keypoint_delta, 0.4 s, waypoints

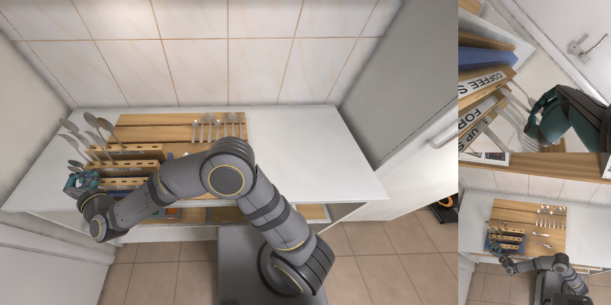R -410 444 271, -23 4 97, -97 3 -23, 0, tips 14 31 90, 16 46 92, 6 37 55. Base. Head -2 53. Camera 595, 0 80 60, 100 0 0

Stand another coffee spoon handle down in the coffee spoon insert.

R500505502500509500500509500t500502499i501497498m500500500
